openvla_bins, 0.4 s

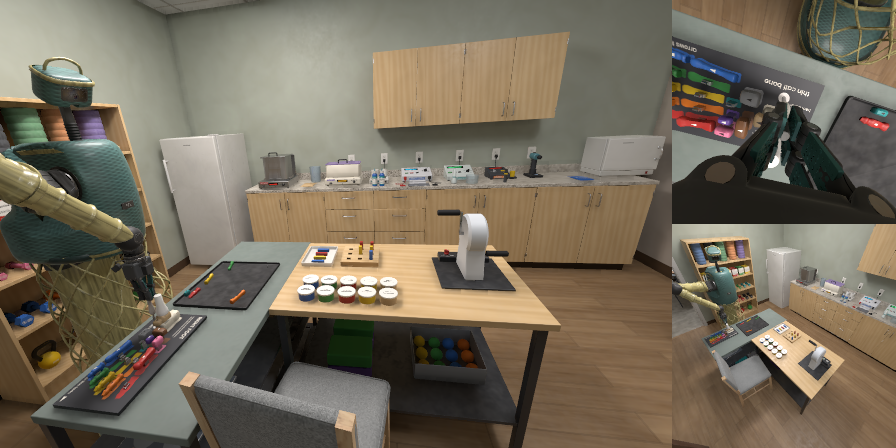R -716 269 1068, 6 94 32, 15 -33 93, 6. Base. Camera 712, -6 -94 -33

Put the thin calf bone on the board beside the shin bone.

128 132 130 128 128 128 0 128 128 128
